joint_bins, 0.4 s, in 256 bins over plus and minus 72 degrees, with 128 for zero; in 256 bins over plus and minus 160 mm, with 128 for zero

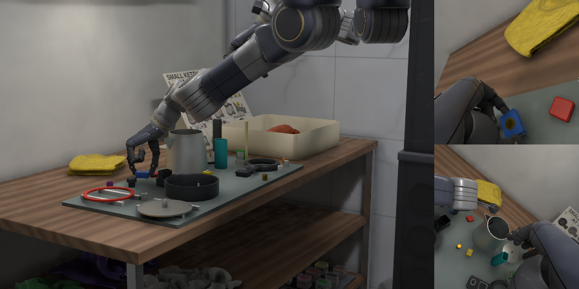R joints 49 88 -69 123 64 -96 67, 434 -155 310, 0 0 -100, 100 0 0, 96, tips 15 -12 123, 21 106 124, 4 106 125, -13 107 122, -28 104 102. L joints -9 61 -63 36 16 -68 75, 662 7 45, -1 0 -100, -92 -40 1, 19, tips 15 -23 124, 14 -70 125, 6 -44 69, -10 -40 61, -21 -40 56. Torso joints 674. Base. Camera -445 1311 456, 54 -82 -20, -83 -55 -1

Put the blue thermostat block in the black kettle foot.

128 128 128 128 128 128 128 255 128 128 128 128 128 128 128 128 128 128 128 128 128 128 128 157 118 118 181 130 116 108 10 128 128 128 128 128 128 128 128 124 128 127 125 127 128 126 128 128 128 128
